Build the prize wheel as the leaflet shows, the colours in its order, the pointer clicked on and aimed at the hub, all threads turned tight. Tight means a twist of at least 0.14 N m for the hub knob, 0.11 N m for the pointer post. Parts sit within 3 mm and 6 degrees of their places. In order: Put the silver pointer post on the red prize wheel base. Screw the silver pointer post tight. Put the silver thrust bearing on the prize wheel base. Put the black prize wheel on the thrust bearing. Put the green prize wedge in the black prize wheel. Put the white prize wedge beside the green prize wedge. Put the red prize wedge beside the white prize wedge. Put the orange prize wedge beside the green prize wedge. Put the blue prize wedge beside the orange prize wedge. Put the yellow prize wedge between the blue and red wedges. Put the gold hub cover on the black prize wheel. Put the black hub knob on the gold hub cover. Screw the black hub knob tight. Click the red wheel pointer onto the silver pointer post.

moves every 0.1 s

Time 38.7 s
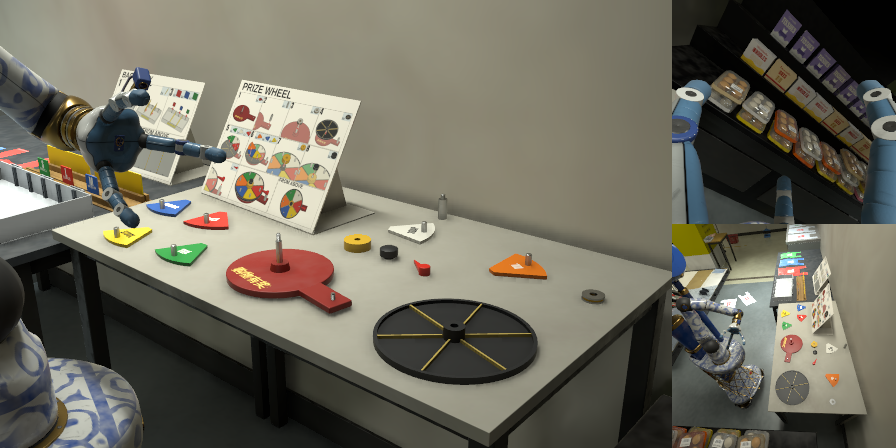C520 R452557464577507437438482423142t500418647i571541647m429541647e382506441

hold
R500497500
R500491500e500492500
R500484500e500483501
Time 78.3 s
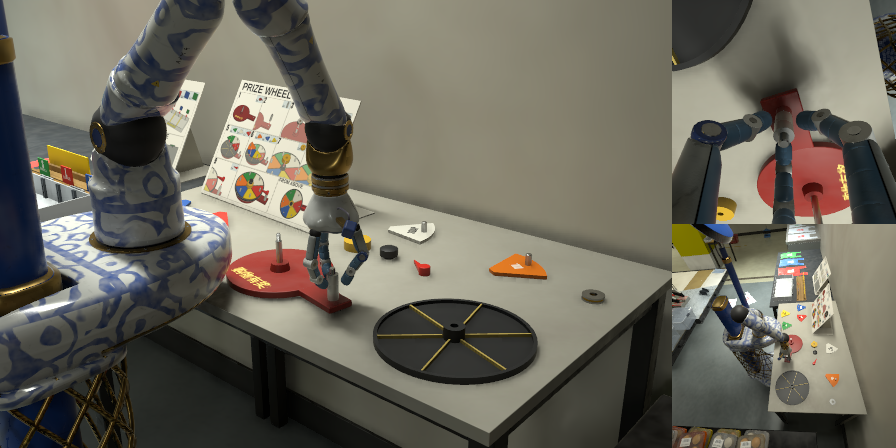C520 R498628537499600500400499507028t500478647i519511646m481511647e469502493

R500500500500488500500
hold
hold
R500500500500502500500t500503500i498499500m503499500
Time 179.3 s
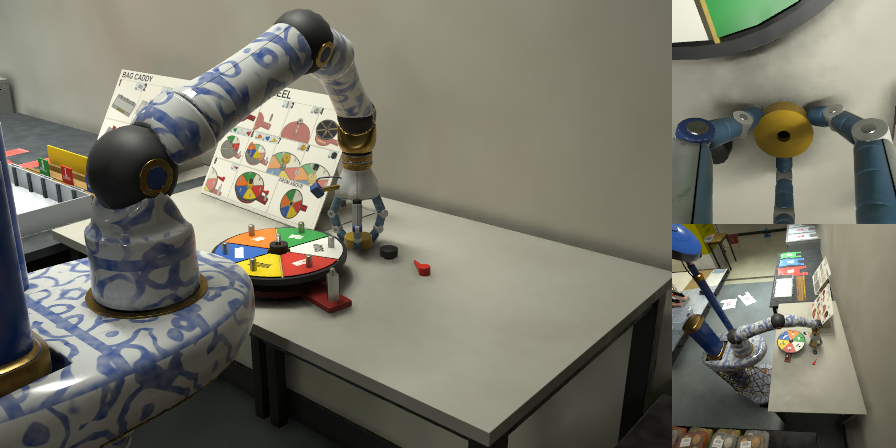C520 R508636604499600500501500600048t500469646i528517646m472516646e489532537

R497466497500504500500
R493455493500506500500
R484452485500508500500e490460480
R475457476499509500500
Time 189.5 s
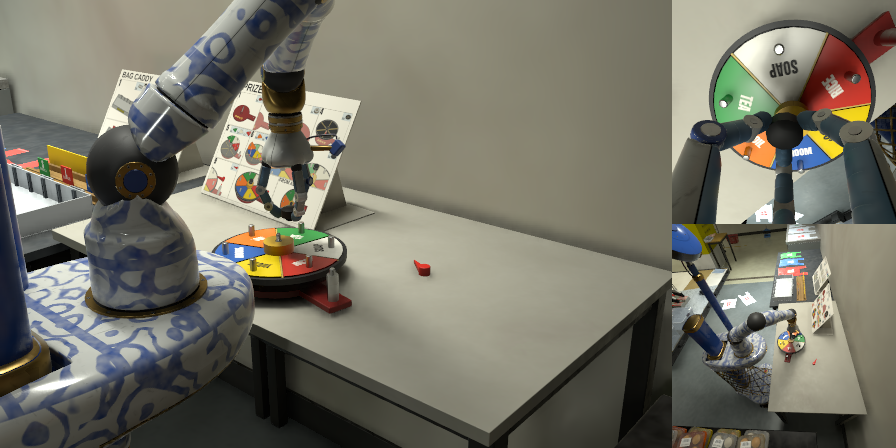C520 R476611570501600499450500413029t500478646i520511646m480511646e494505504

R477509491500488502500
R489506496
R497502499500498501500
hold
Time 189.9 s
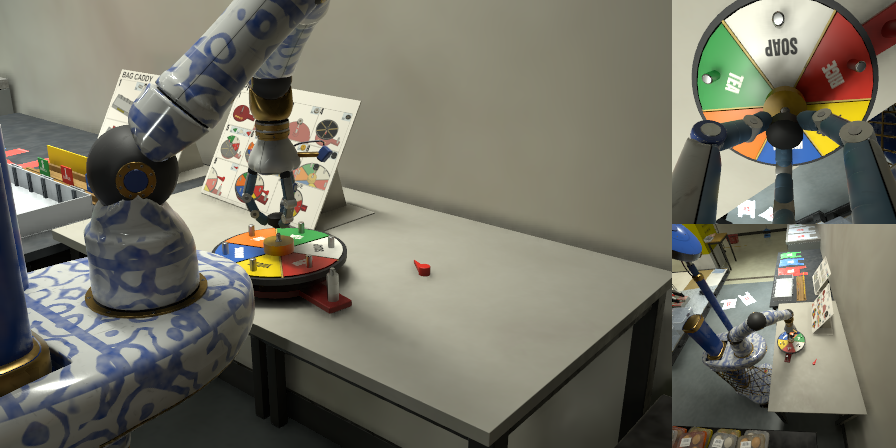C520 R472613569500600500457500410029t500478646i520511646m480511646e493505505

hold
hold
R500502499
R500505499
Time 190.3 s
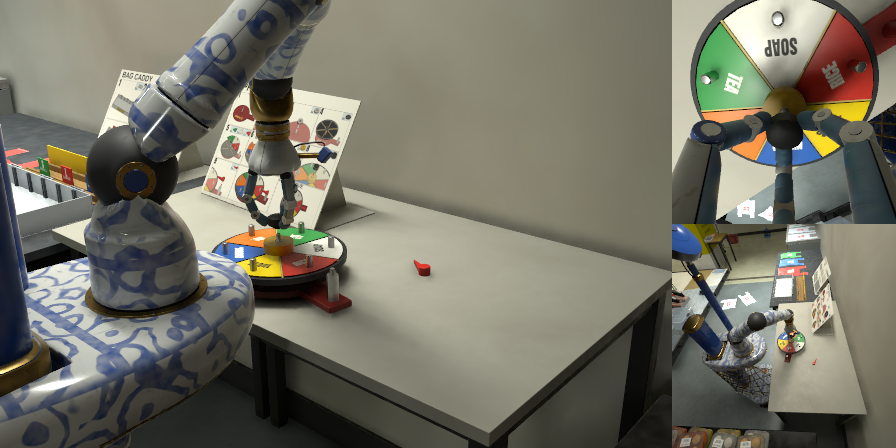C520 R472614569500600500457499410029t500478646i520511646m480511646e494505505

R500506499
R500505500
R500505500
R500506500
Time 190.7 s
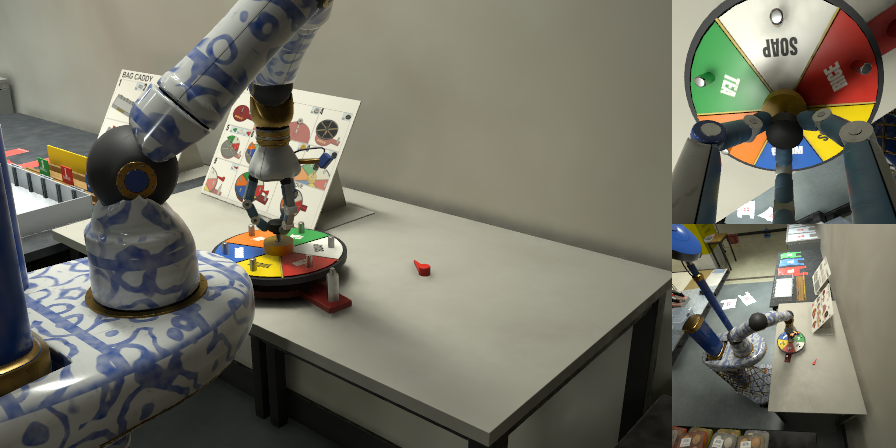C520 R472616568500600499457499410029t500478646i520511646m480511646e494506506

R500506500
R500505500
R500505500
R500505499
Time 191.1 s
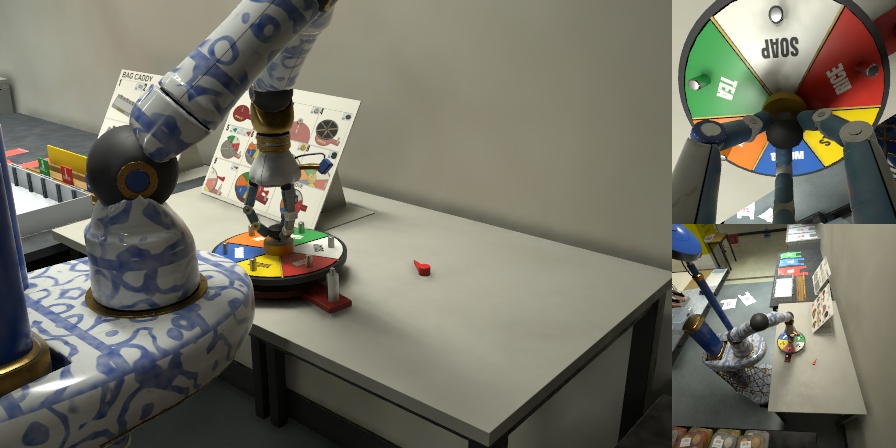C520 R472619569500600500457499410028t500479646i520511646m480511646e495508507

R500505499
R500500500i484490492m516492493
R500499500
hold
hold
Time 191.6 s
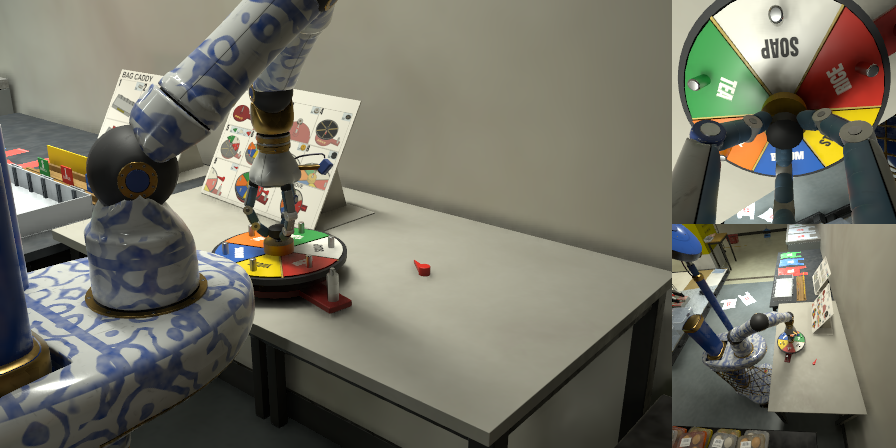C520 R472619568500600500457500410029t500478646i520511646m481511646e495508507

hold
hold
R500500500500524500500t500511495i485491492m515493493
R500500500500549500500t500510496i486491493m513494494
R500500499500558500500i487492494m512493495
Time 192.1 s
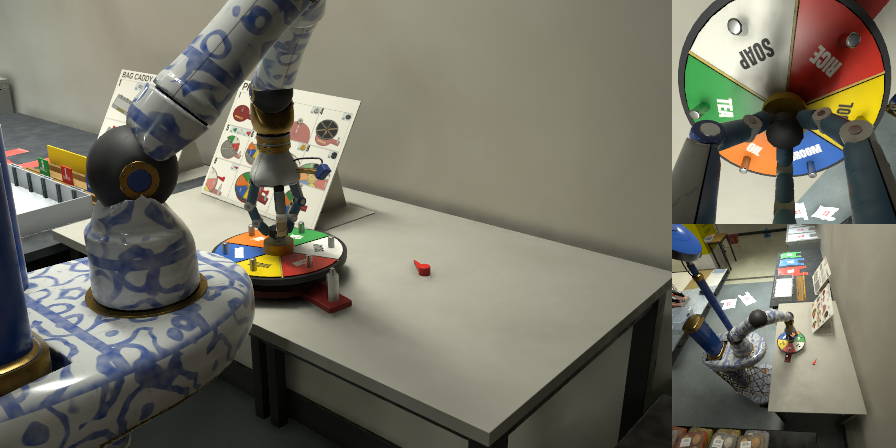C520 R472619569500600500421500439029t500478646i520510646m481512646e491505508

R500500499500558500500t500509496i487493494m511494495
R500500500500557500500i487494495m510494496
R500500500500558500500t500509497i488494495
R500499500500558500500m510494496
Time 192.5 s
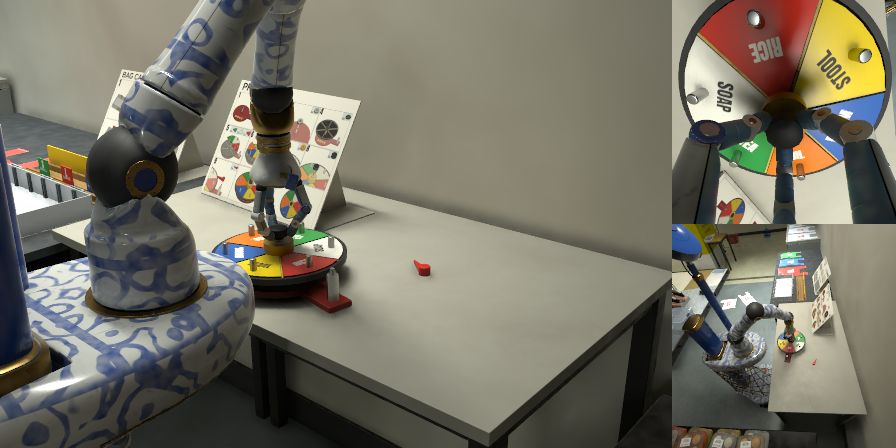C520 R472619568500600500402500521029t500478646i520511646m481512646e482499511

R500500500500558501500
R500500500500558500500
R500500500500557500500m509494496
R499500500501558500500t500508497i488494495
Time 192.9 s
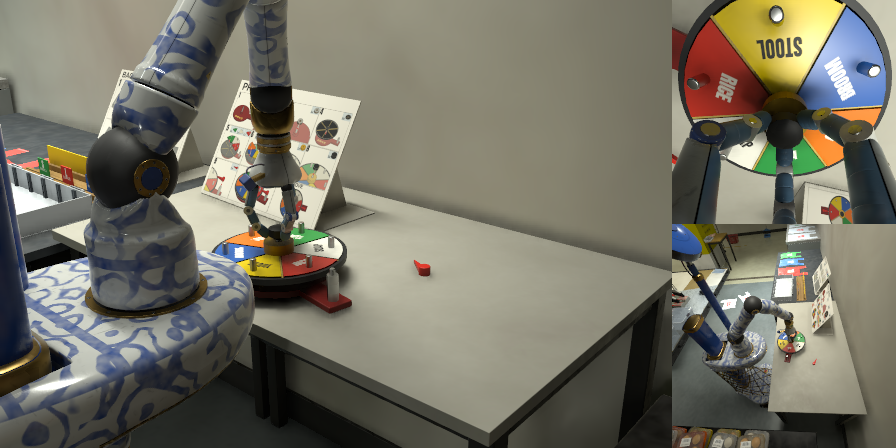C520 R472619568500600500453500588029t500478646i520511646m481512646e474496514

R500500500501558500500
R500499500500558500500
R500499501500557500500e487497505
R500500501501557500500
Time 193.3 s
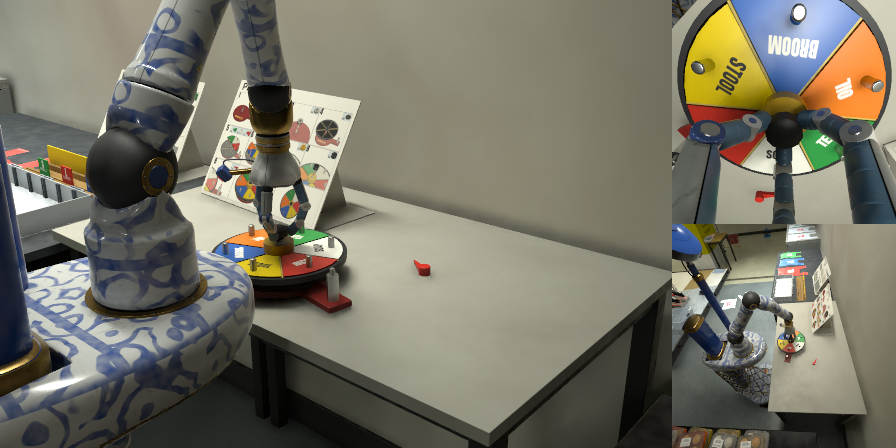C520 R472619568500600500537500593029t500477646i520511646m480511646e466494516

R500499501501558500500
R500499501501558500500
R500500501501557500500
R500499501501558500500
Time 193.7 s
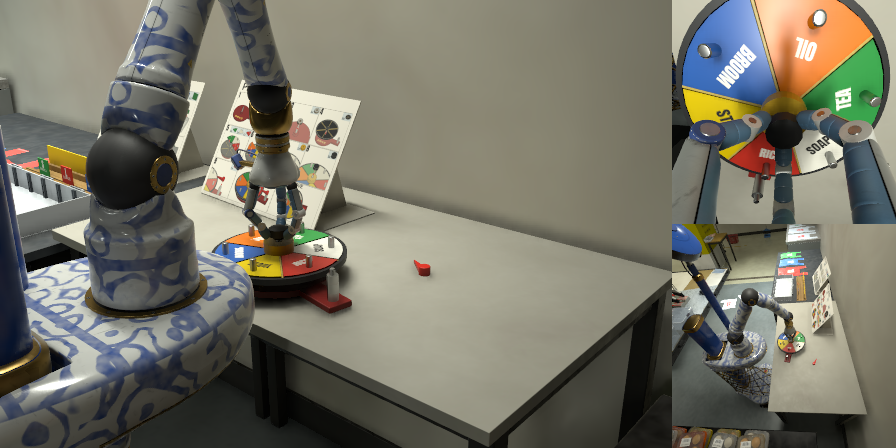C520 R472619568500600500595500532029t500477646i520511646m480511646e460493519

R500499501501558500500
R501499501501558500500
R501499501500558500500
R501499501500557499500
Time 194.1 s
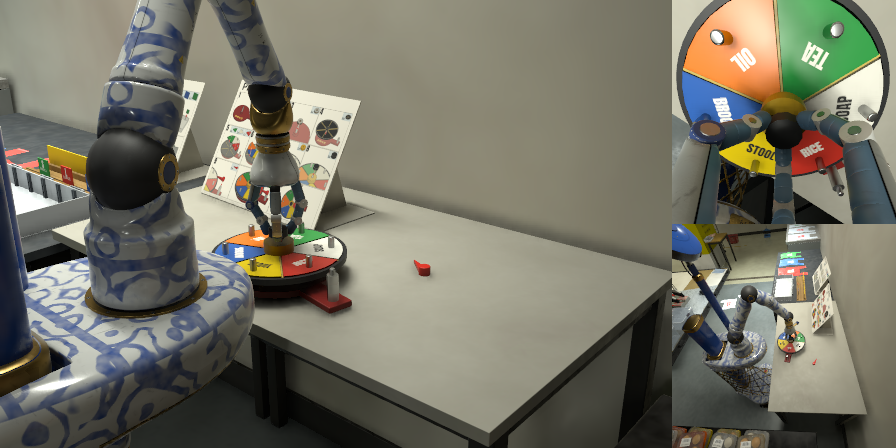C520 R472619568500600500591500458029t500477646i519511646m480511646e453493521

R501499500500558499500
R501499500501558499500
R501499500501557499500
R501499500500557500500e488502505
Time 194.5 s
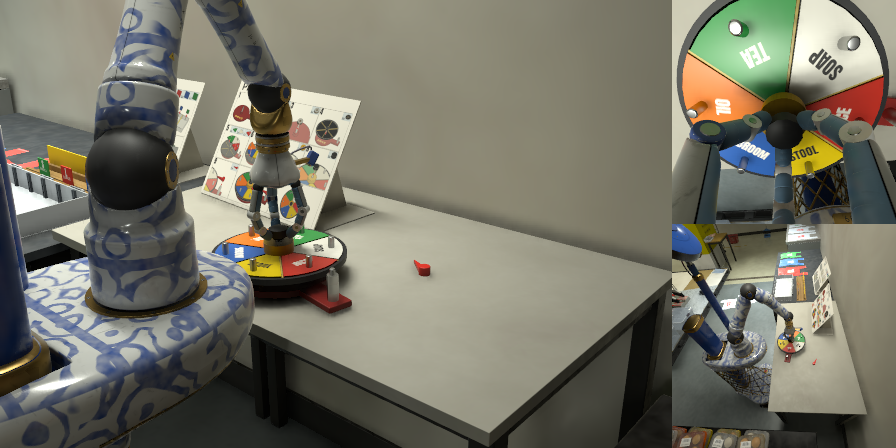C520 R472619568500600499516499401029t500478646i520511647m480511646e446494524

R501499500500554500500
R501499500500534499500
R501499500500513499500
hold
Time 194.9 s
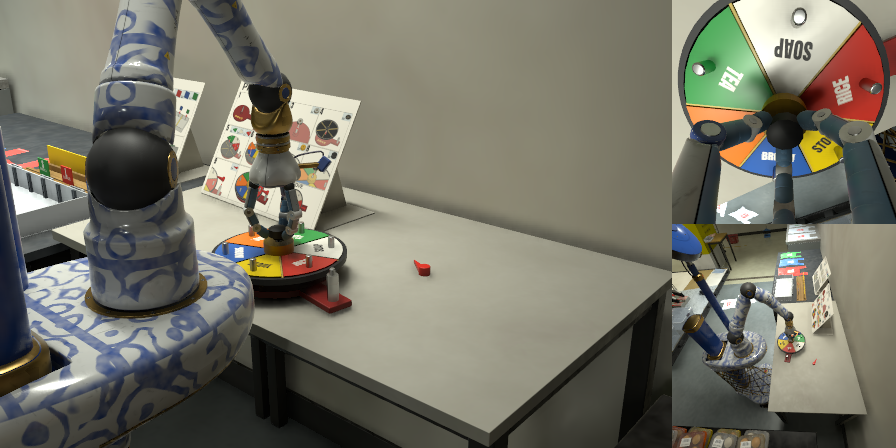C520 R472619569500600499474499404029t500478646i520512647m480512646e443494525

hold
R500500500500500500500
hold
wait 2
R500500500500500500500
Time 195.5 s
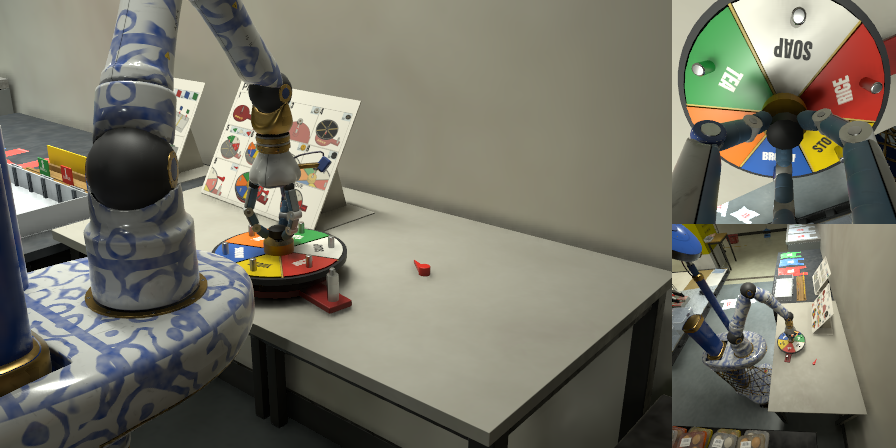C520 R472619569500600500473499404029t500478646i520512647m480512646e443494525

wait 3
Rt500507497i489493495m510495496
R501499500t500503499i495497498m505497499
Rt500499500i500500501m500500501
R501499500500498500500i501500500m499500500
R501499499500491500500t500498500i501501500m499501500
R500500499499472500500t500498500i502501499m499501499
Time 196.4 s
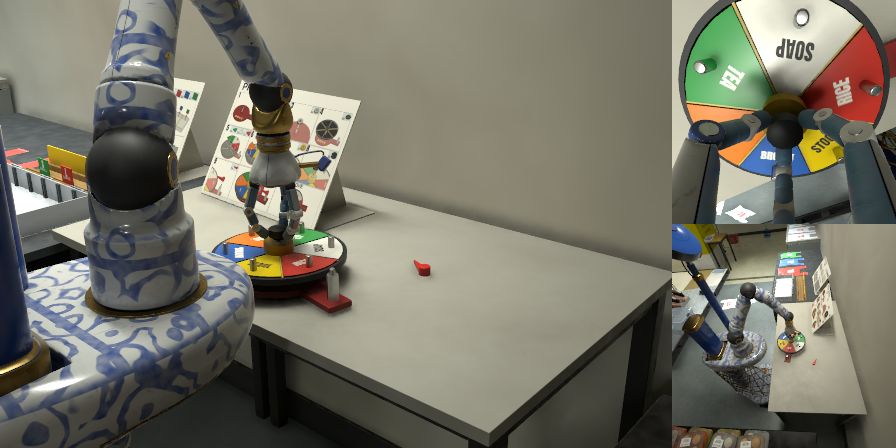C520 R472619568499600500479499402033t500476647i521513647m478512647e444494525

R500500500499453500500t500497500i503501499m498502499
R500500500499444500500t500495500i505502500m496503500
R500499500500442500500i504502500m497502500
R500499499500442500500
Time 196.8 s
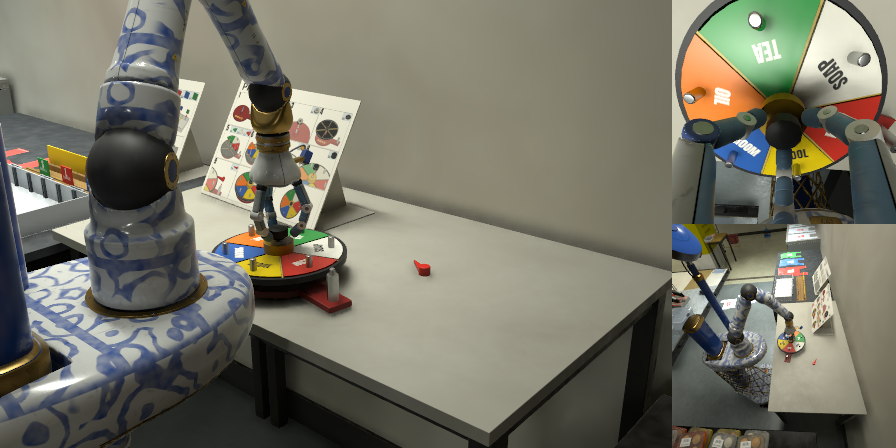C520 R472619568500600499554499416042t500471647i525514647m475515647e449493523

R500500499499443500500
R500500500499442500500
R500500501499442501500
R500500500499443501500
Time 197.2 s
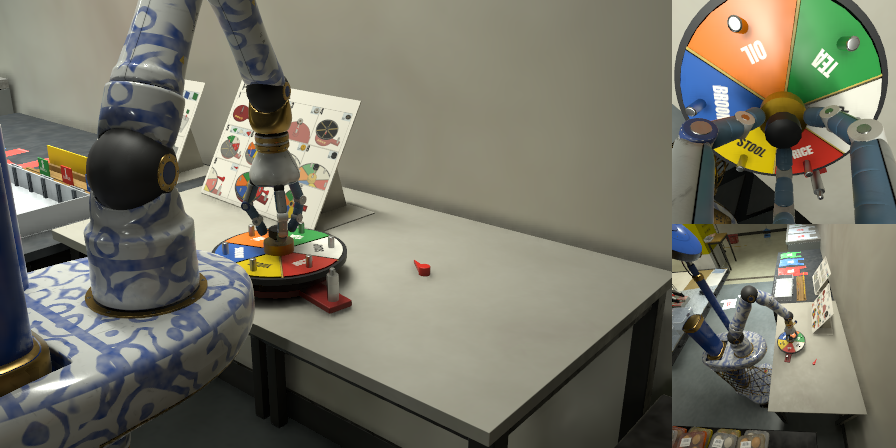C520 R472619568501600499597499476044t500470647i526515647m474515647e455493521

R500500500499443500500
R500500499500442500500
R500500500500442501500
R500500500499442500500
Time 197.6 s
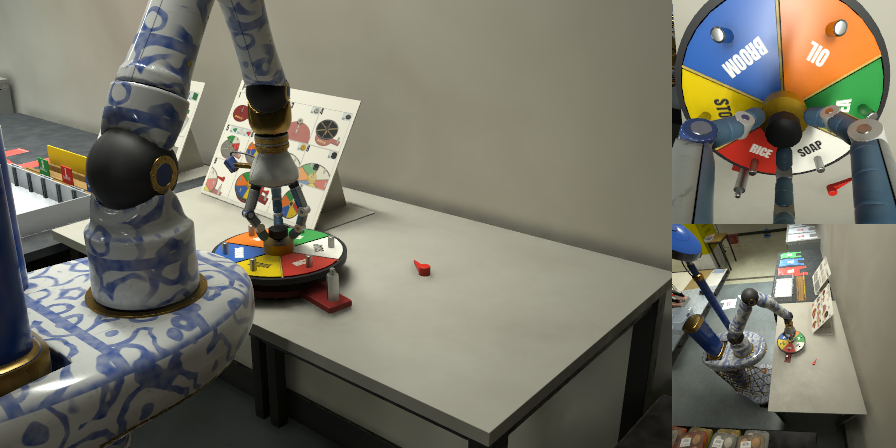C520 R472619568501600500574499567044t500470647i526515647m474515647e461493518

R500500500499442500500e518502493
R500500499499443500500
R501500499499443500500
R500500500499443500500
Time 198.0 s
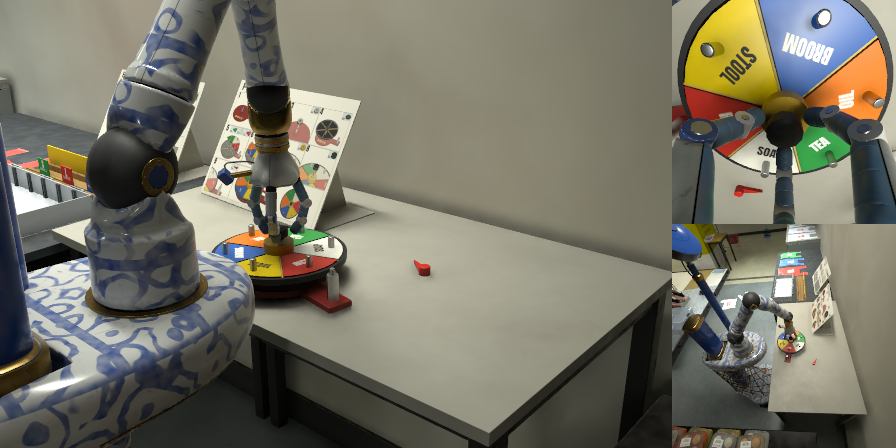C520 R472619568502600500497500600044t500470647i526515647m474515647e468494516

R500500500499443501500
R500500500500442501500
R500499500500442500500
R500500499500442500500
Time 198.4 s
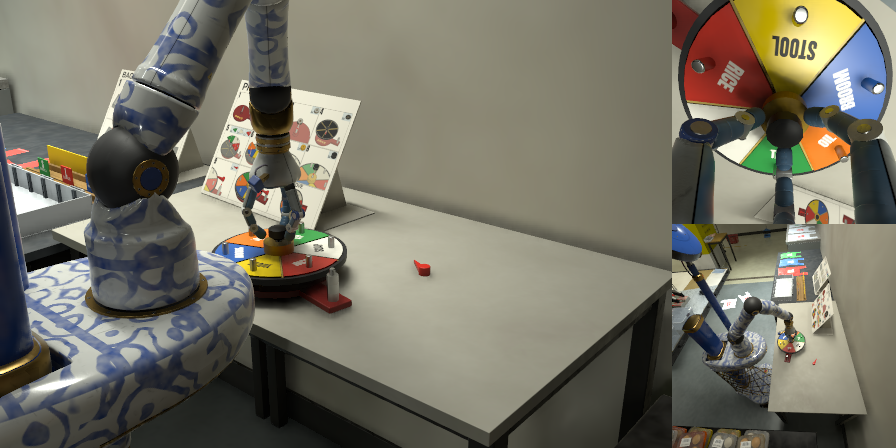C520 R472619568500600501421500562044t500470647i526515647m474515647e475496513

R500500500500443500500
R500500500499443500500e523511492
R500500500499442500500
R500500500500442500500
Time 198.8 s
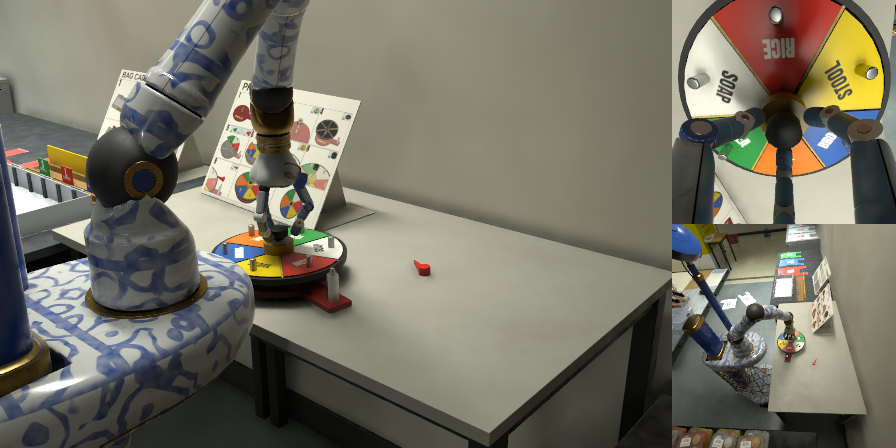C520 R472619568499600500402499480044t500470647i526515647m474515647e485501510

R500500500500442500500
R500500499500442500500
R500500500500447500500
R500500500500467500500
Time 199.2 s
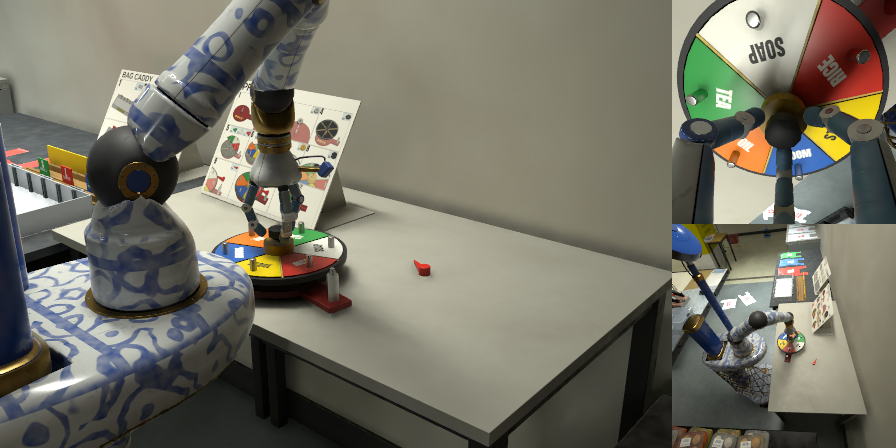C520 R472618568499600500450499413044t500470647i526515647m474515647e493506507

R500500500500488500500
hold
hold
R499501500500502500500t500503500i497498500m502498500
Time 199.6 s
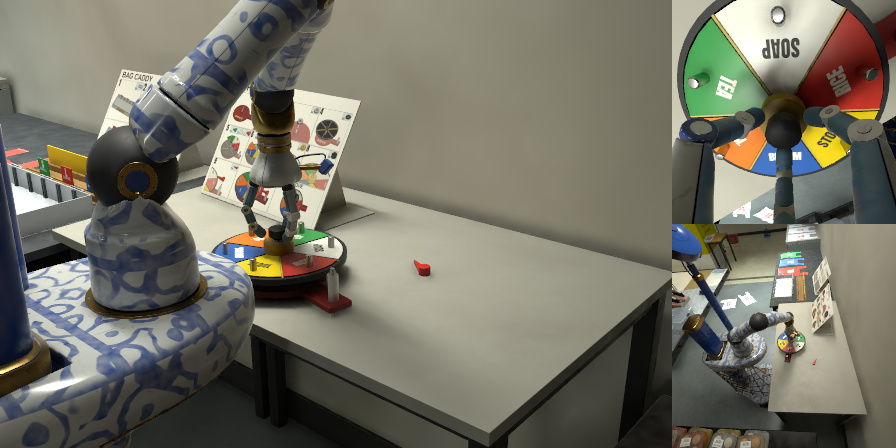C520 R472619568499600500460500409044t500470647i526515647m474515647e494507507

Rt500505500i495497500m504497500
R500500500500503500500t500505500
R500500500500503500500t500505500i495497500m504498500
R500500500500503500500t500501500i495497500m504498500
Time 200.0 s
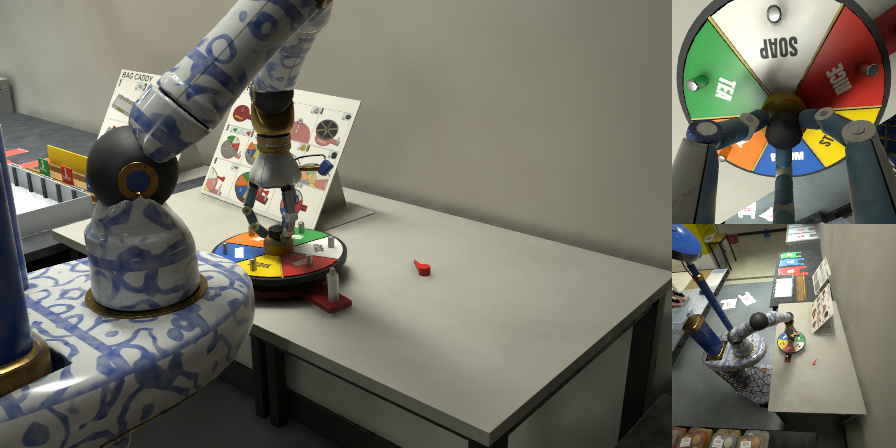C520 R472619568499600500456500410034t500475647i521512647m478512647e494507507

R500500500500503500500i495497500m504498500
R500500500500503500500i500500499m504498500
R500500500500506500500t500505499i495498498m503498499
R500500500500525500500t500508497i491496496m507496497
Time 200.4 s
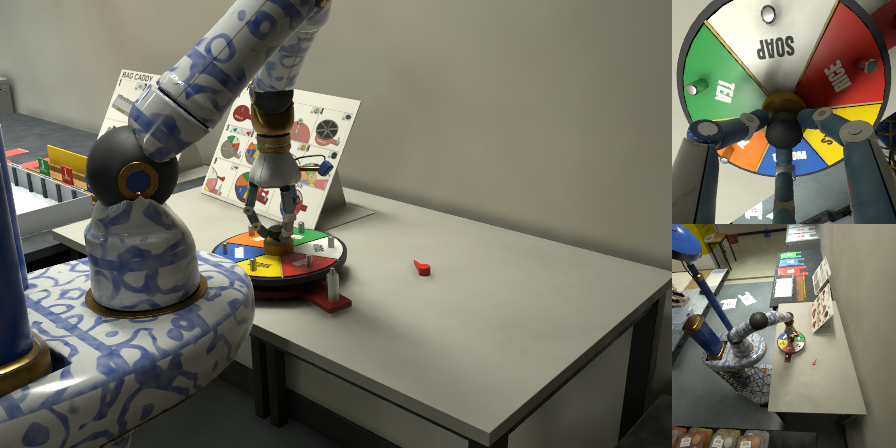C520 R472619568499600500451499413032t500475647i521512647m480512647e493506508

R500500500500546500500t500508497i490495496m507495496
R499500500500555500500i490495496m508495496
R500499500500557500500t500508497i489495495m509494495
R500499500500557500500t500509497i488495495m509493495e483489505
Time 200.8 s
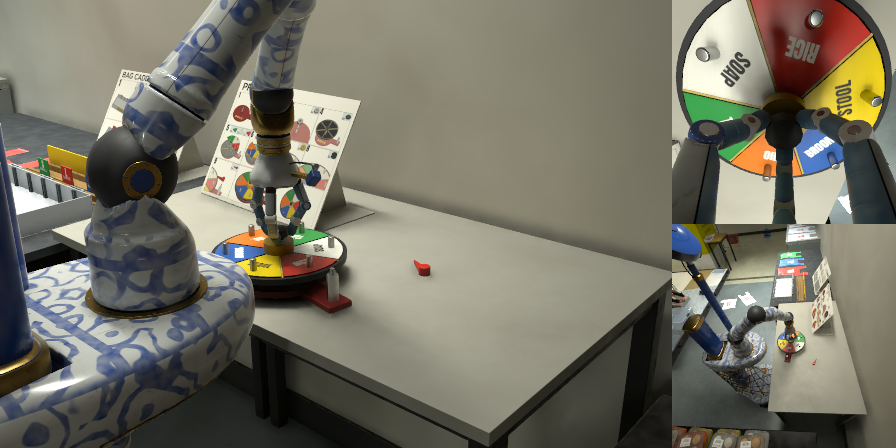C520 R472619568499600500404499471030t500477647i520510647m481512646e485501510

R500499500500557500500i487495495m510493495
R500499500500558500500
R499499500500558500500
R499499500501557500500
